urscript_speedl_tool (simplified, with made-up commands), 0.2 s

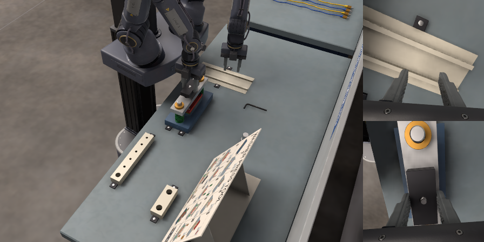R 31 1025 1129, 0 100 0, 88 0 -47, 40. L 226 1093 1330, -1 100 0, 98 1 -18, 48. Base. Camera 1165, 0 74 68, 100 0 0

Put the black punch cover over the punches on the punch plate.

right: speedl(in_tool([0.003, 0.003, 0.051, 0.00, 0.00, 0.00]), a=5)
right: rq_move(186)
left: speedl(in_tool([0.000, 0.000, 0.000, 0.00, 0.00, 0.00]), a=5)
left: rq_move(143)
set_base([0.000, 0.000, 0.00])
